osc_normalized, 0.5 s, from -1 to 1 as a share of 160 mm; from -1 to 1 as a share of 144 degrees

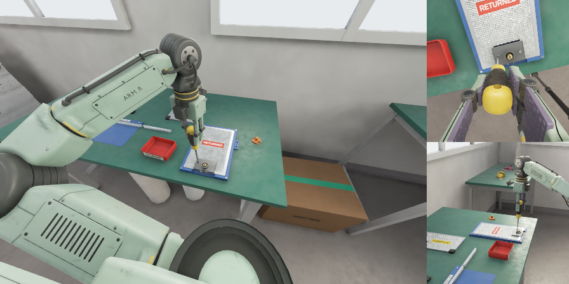R 556 165 190, 0 0 -100, -26 -97 0, 31. Base. Head 13 47. Camera 234 18 530, 67 16 -73, 23 -97 0

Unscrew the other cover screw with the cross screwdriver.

[-0.005, -0.018, -0.030, 0.000, 0.002, 0.292, 0.64, 0.000, 0.000, 0.000, 0.000, 0.000]
